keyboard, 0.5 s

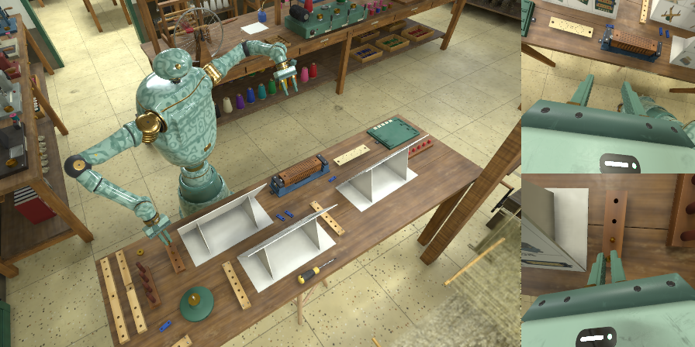R -494 1208 690, 30 91 -28, -68 0 -73, 11. L 109 916 1399, 30 82 -49, -86 1 -51, 50. Base. Camera 1279, -4 74 67, 100 6 0

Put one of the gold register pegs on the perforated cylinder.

R> d34 r109 s15 q4 x4
